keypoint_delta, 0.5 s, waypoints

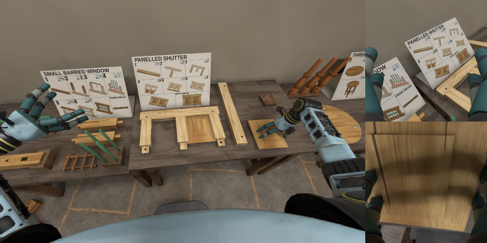R 472 652 366, -13 99 0, 99 13 8, 112, tips 19 -65 129, 19 69 129, -19 69 129, -19 -66 129. L -352 316 281, 52 7 85, 82 25 -52, 112, tips 19 66 131, 19 -66 131, -19 -66 131, -19 66 131. Base. Camera 677, 0 83 56, 100 0 0

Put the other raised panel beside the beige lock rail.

R501503500517505501489498498t500537503i500445502m500444501r500554502 L502499501499501499500501499 B500500500
